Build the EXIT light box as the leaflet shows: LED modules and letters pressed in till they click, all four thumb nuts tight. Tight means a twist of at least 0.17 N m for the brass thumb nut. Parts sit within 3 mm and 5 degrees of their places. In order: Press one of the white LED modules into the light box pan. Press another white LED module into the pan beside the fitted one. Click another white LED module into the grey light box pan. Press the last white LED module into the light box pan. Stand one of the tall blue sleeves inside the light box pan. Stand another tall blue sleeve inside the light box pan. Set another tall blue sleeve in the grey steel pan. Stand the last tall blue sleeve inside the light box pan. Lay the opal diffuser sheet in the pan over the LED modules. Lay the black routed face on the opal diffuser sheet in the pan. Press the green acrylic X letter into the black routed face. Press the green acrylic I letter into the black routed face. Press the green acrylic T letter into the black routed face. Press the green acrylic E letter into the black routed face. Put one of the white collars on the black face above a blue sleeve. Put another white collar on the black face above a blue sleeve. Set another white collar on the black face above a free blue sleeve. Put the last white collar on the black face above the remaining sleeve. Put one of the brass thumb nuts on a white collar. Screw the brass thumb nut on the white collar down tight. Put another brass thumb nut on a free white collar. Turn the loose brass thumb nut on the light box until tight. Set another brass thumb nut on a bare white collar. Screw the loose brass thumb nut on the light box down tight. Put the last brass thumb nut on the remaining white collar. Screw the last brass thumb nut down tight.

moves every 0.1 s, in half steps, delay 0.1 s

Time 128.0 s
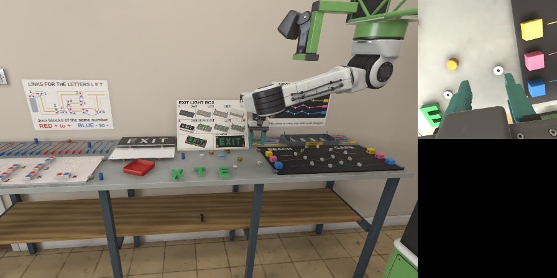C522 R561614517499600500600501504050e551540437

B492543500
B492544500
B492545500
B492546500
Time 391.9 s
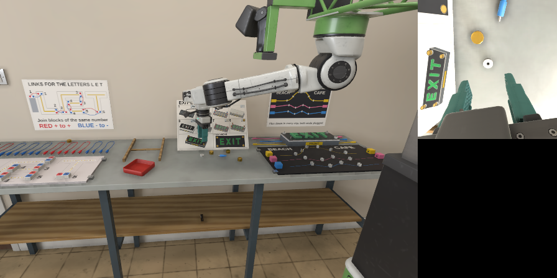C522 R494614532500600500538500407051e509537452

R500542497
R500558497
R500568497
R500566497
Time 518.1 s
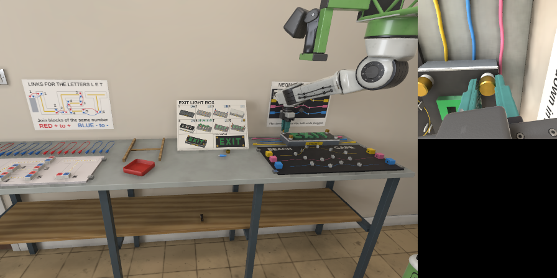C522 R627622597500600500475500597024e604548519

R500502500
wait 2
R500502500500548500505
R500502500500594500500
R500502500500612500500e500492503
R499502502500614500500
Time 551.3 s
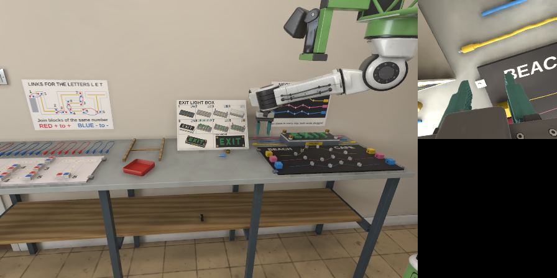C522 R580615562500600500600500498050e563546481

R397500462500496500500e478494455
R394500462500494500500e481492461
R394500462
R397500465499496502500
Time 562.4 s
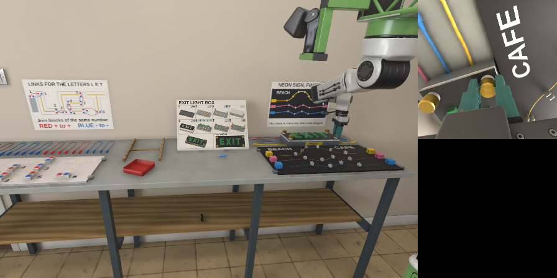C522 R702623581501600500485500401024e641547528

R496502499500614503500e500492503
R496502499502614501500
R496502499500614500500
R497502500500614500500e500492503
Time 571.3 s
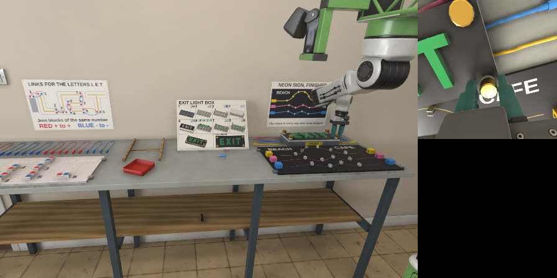C522 R702623581500600500600500510031e641552526

R500498500500388500500
R498500499500388500500e500506497
R500498500500386500500
R500500500500386500500
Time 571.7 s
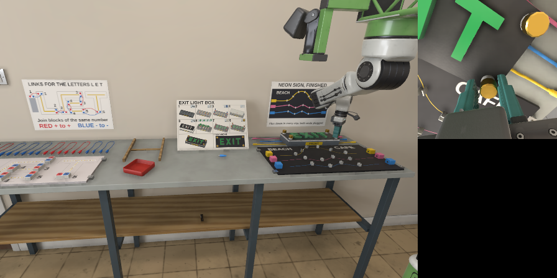C522 R702623581500600500559500581031e641553526

R501500498500388500500
R500498500500392500488e501506496
R500498500500418500500
R500500500500448500500
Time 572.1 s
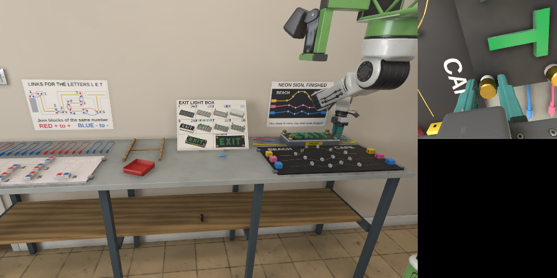C522 R702623581500600500481500598031e642555525

R501500498502476501500
R500500500502492501500
hold
hold
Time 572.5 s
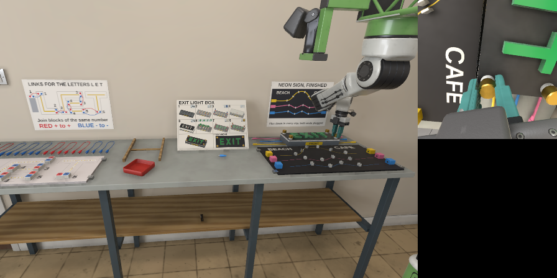C522 R702623581500600500458500591024e642555524

hold
hold
R500500500500546500500
R500500500500594500500
R500500500500612500500e495488506
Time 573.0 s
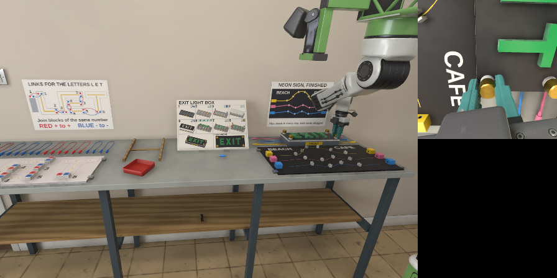C522 R702623581500600500479500598024e642555525

R500500500500612500500
R498500499500614500500
R498500499500614500500e498490503
R500500497500612500500
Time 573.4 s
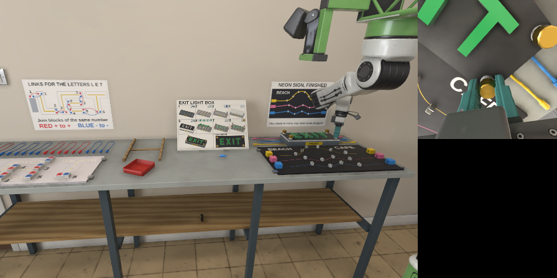C522 R702623581500600500559500581024e641553526

R500500497500612500500
R500500497500614500500e496490505
R500500497500614500500
R498500496500614500500
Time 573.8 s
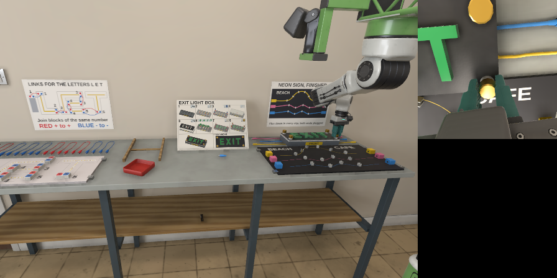C522 R702623581500600500598500521024e641551526

R497500498499614502500
R497500498499612502500e500492503
R497500498499612502500
R497500498499614502500
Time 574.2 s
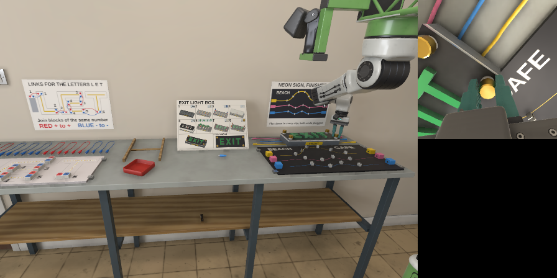C522 R702623581501600500574500433024e641550527

R497500498502614501500e496490505
R497500498502612501500
R496500499500612503500
R496500499500614503500
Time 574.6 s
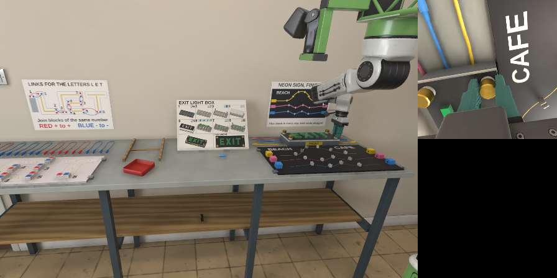C522 R703624581501600500510500401024e641548528

R496500499500614500500e498490503
R496500499500612500500
R496500499502612501500
R496500499502614501500
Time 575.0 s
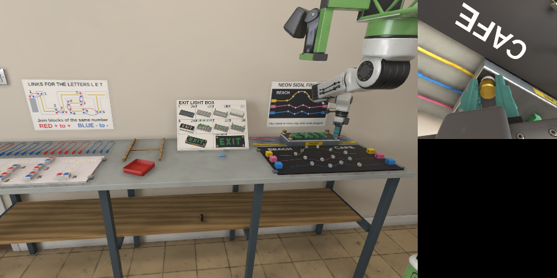C522 R702624581501600500426500433024e641547528

R497500500502614501500
R497500500500612500500e499488504
R497500500500608500510
R497500500502582501507
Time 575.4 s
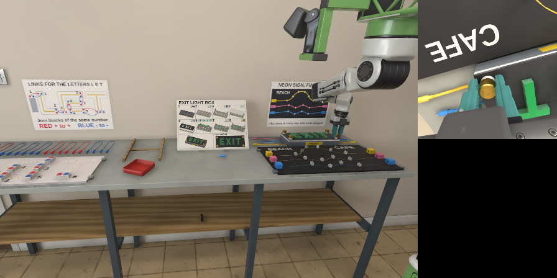C522 R702624581500600500400500500024e641546528

R497500500502544501500
R497500500500478500500
R497500500500420500500
R500500500500392500500
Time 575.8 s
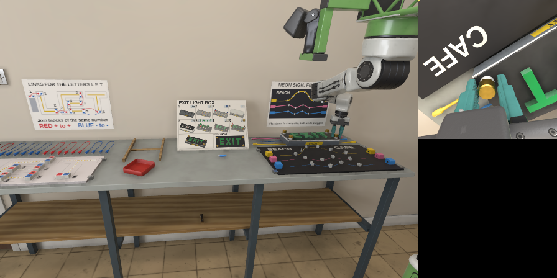C522 R702624581500600500402500521031e641545529

R501500498500386500500e503498502
R500500500499386502500
R500498500500388500500
R501498498500388500500
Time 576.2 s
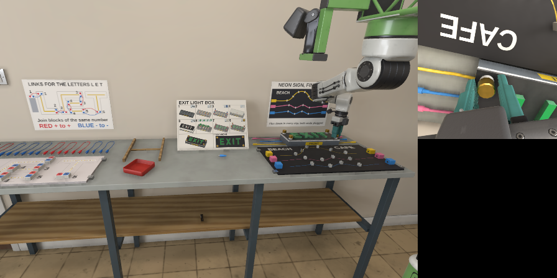C522 R702624581500600500419500441031e641546528

R500498500500386500500
R500500500500386500500e503504500
R500500500500388500500
R500498500500388500500
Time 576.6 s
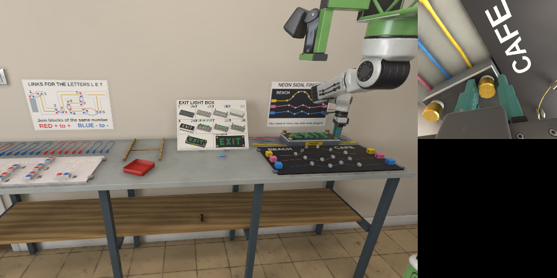C522 R702624581500600500489500401031e641548528

R501500498500386500500
R500500500500386500500e501504498
R500500500500386500500
R500498500500388500500
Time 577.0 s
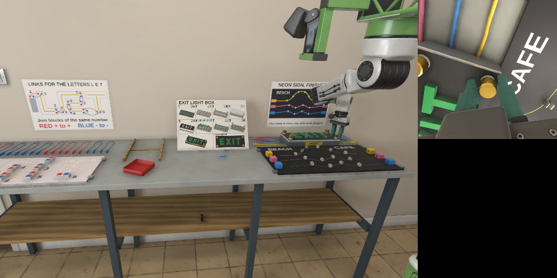C522 R702624581500600500567500426031e641549527

R501500498500388500500e501506498
R500498500500386500500
R500498500500386500500
R500500500498388499500e502508497
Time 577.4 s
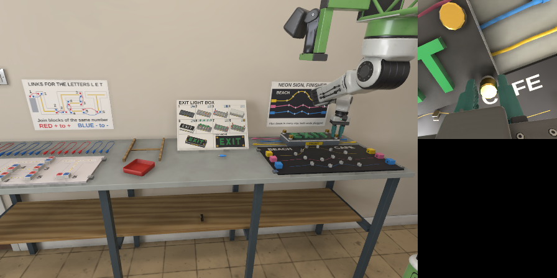C522 R702624581500600500600500500031e641551527

R500500500500388500500
R500498500500386500500
R501498498500386500500e500506497
R500500500500386500500
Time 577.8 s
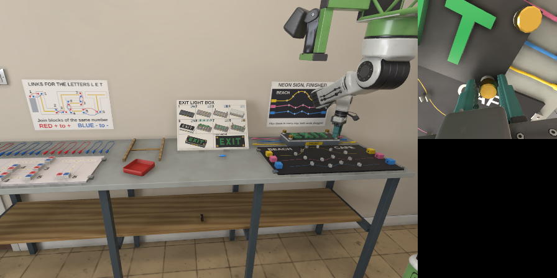C522 R702624581500600500567500574031e642553526

R500500500500388500500
R498500499500388500500
R498498499500392500488e500506497
R500500500500418500500
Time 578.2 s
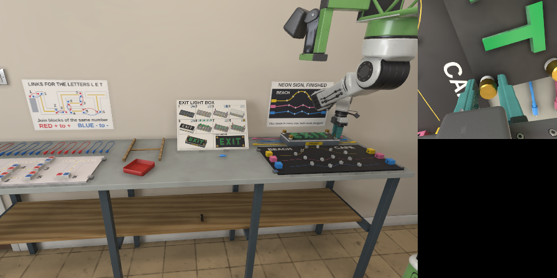C522 R702624581500600500490500600031e642555525

R500500500500448500500
R501500498500474500500
R500498500
hold
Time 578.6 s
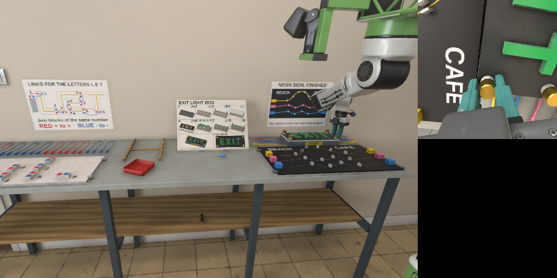C522 R702624581500600500458500591025e642555524

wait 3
R500498500502548501500
R500498500502594501500
R500498500500612500500e495486506
R500498500500612500500
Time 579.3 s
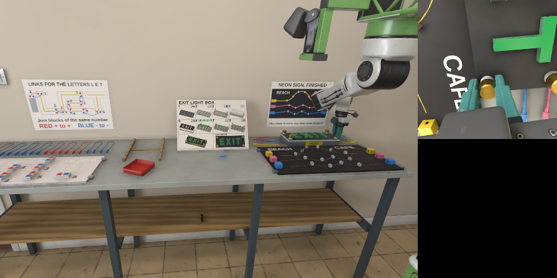C522 R702624581500600500480500598024e642555525

R500498500500612500500
R500498497500612500500
R500498497500614500500e496488505
R500498497500614500500
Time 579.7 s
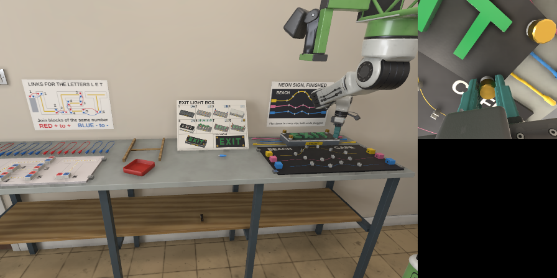C522 R702624581500600500567500575024e642553526

R500500497500614500500
R500500497500614500500
R498500496499614502500e499488504
R498500496499612502500
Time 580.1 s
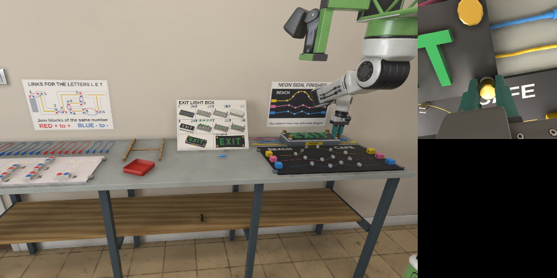C522 R702624581500600500600500500024e641551526

R497500498499612502500
R497500498499614502500
R497500498499614502500e499492502
R497500498500612500500
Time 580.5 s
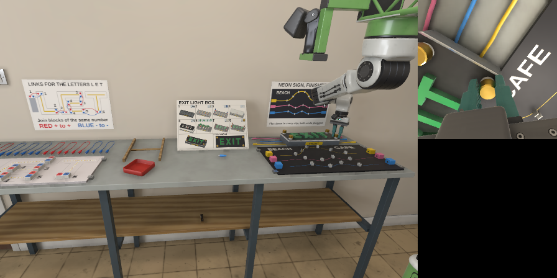C522 R702624581500600500567500426024e642550527

R497500498500612500500
R496500499502614501500e498492503
R496500499502614501500
R496500499502614501500
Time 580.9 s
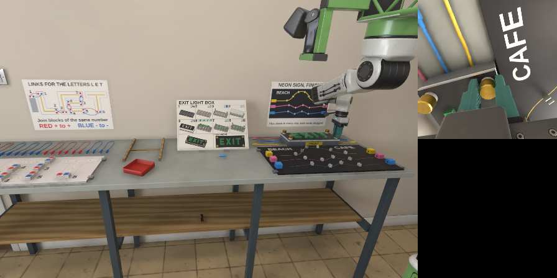C522 R703624581501600500489500401024e641548528

R496500499502612501500e498488506
R494500501502612501500
R494500501502614501500
R496500502502614501500
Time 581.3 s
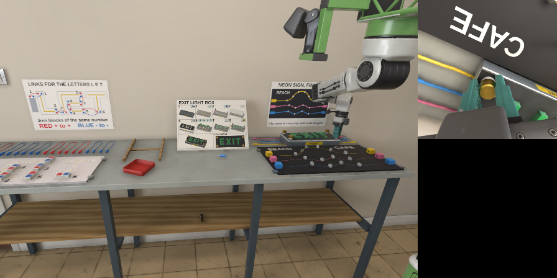C522 R702624581500600500419500441024e641546528

R496500502502612501500
R496500502502608501510e502494504
R496500502500582500507
R497500500500544500500
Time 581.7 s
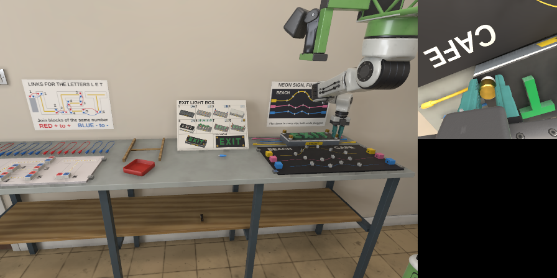C522 R702624581500600500402500520024e641546528

R499500502502478501500
R499500502502420501500
R500500500500392500500e500500500
R498500499500386500500
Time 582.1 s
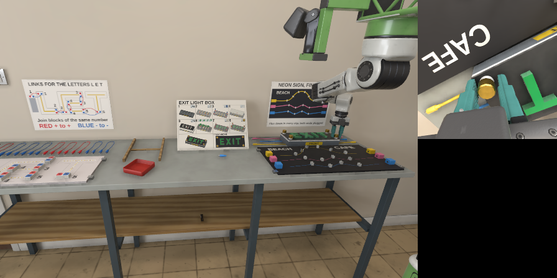C522 R702624581500600500401500511031e641546528

R500498500500386500500
R501498498500388500500
R501500498500388500500e501504498
R500500500500386500500
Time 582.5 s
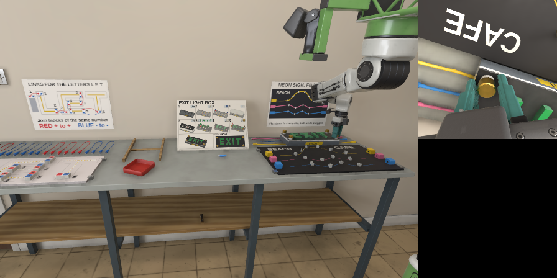C522 R702624581500600500425500433031e641547528

R499498502500386500500
R500500500500388500500e501504498
R501500498500388500500
R501498498500386500500
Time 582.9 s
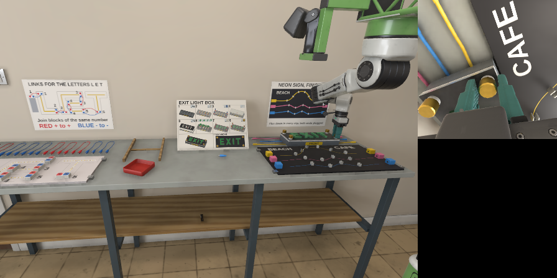C522 R702624581500600500499500400031e641548528

R500500500500386500500
R500500500500386500500e500502500
R500498500500388500500
R500498500500388500500
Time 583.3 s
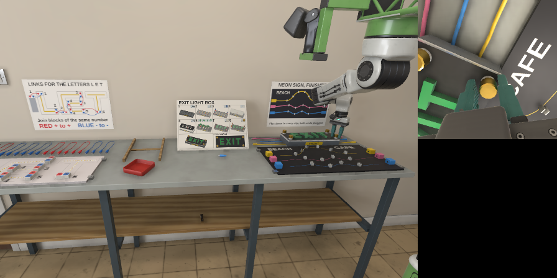C522 R702624581500600500574500433031e641550527

R498500499498386499500
R498500499500386500500e501506498
R500500500500386500500
R503498500500388500500
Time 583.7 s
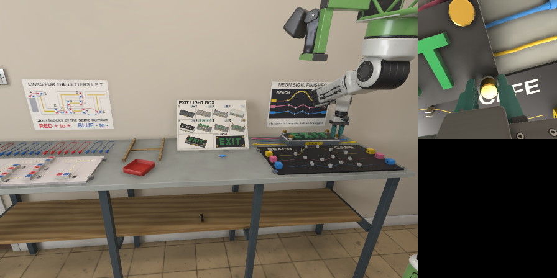C522 R702624581500600500599500510031e641551526

R501500498500388500500
R500498500500386500500e500504497
R498500499500386500500
R497500500500388500500
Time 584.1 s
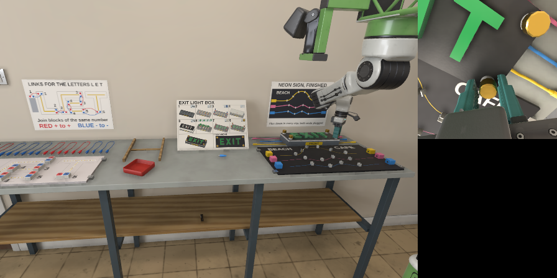C522 R702624581500600500559500581031e642553526

R500500500500388500500
R500498500500392500485e501506498
R501500498500418500500
R500498500500448500500
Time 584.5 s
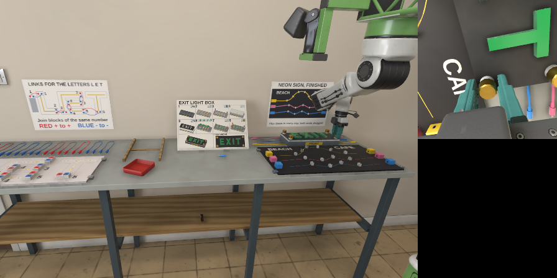C522 R702624581500600500481500598031e642555525

R500498500500474500500
hold
hold
hold
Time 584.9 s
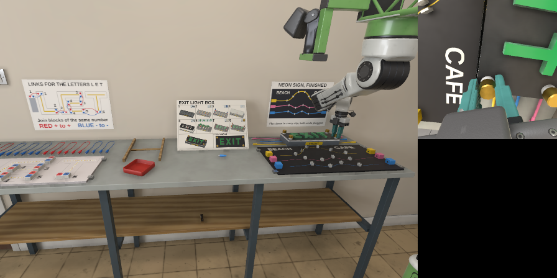C522 R702624581500600500458500591024e642555525

hold
R500498500502546501500
R500498500502594501500
R500498500500612500500e496486505
R500498500500612500500
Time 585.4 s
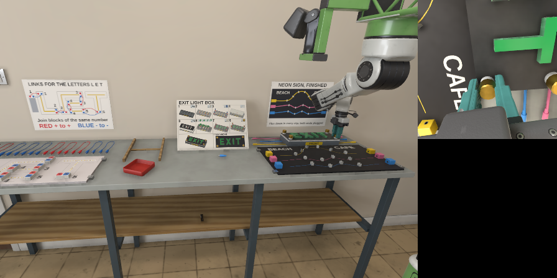C522 R702624581500600500490500599024e642555525

R500500500500612500500
R500500500500612500500
R500500497500612500500e496488505
R500500497500612500500
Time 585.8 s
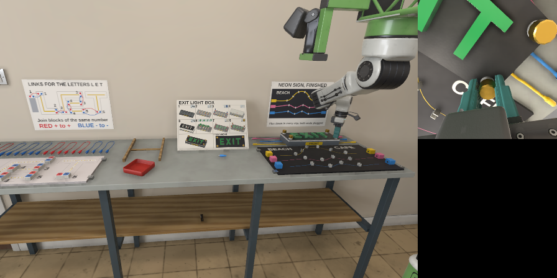C522 R702624581500600500566500575024e642553526

R500500497500612500500
R500500497500612500500
R500500497500612500500e496490505
R498500496500612500500
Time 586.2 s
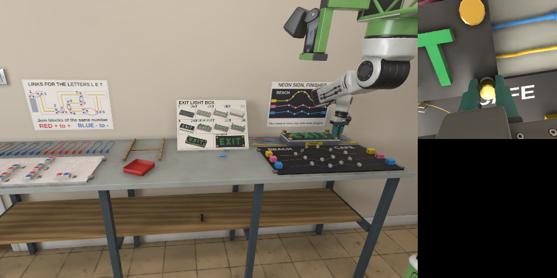C522 R702624581500600500600500502024e642551526

R497500498500612500500
R497500498499612502500
R497500498499612502500e500492503
R497500498499612502500
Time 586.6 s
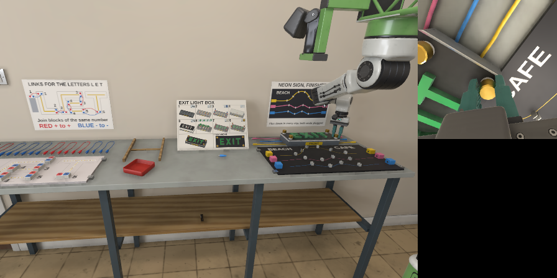C522 R702624581501600500569500428024e642550527

R497500498499612502500
R496500499500612500500e498490503
R496500499502614501500
R497500500502614501500
